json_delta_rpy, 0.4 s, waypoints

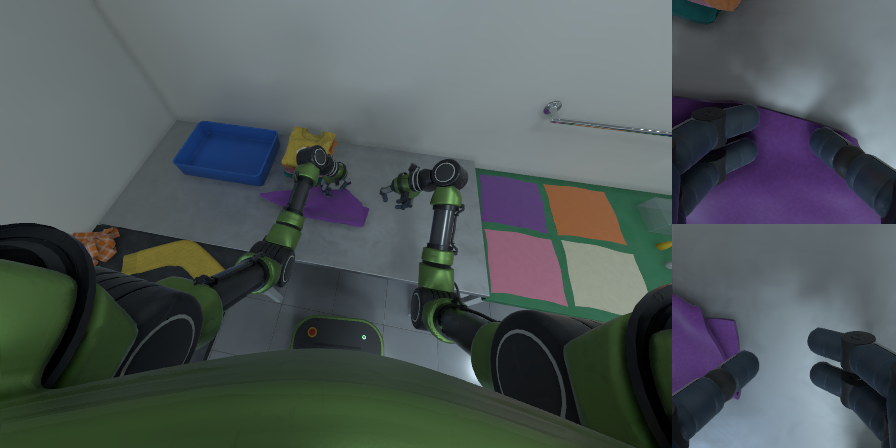R 564 -153 102, 15 16 -98, -18 -97 -18, 30, tips 0 -24 146, 12 23 147, -12 23 147. L 656 57 21, 12 -1 -99, 31 -95 5, 30, tips 0 24 145, 12 -23 146, -12 -23 147. Base. Head 5 62. Camera 98 5 784, 46 4 -88, 9 -100 0

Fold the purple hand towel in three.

{"right": {"grip": 0.24, "thumb": {"thumb_x": 0.0, "thumb_y": -0.3, "thumb_z": 0.1}, "index": {"index_x": 0.0, "index_y": 0.0, "index_z": -0.1}, "middle": {"middle_x": 0.0, "middle_y": -0.1, "middle_z": 0.0}}, "left": {"position": {"x": -0.2, "y": -0.2, "z": -3.8}, "grip": 0.18, "thumb": {"thumb_x": 0.0, "thumb_y": -6.0, "thumb_z": -2.0}, "index": {"index_x": 0.0, "index_y": 4.1, "index_z": -1.0}, "middle": {"middle_x": 0.0, "middle_y": 4.3, "middle_z": -1.5}}}
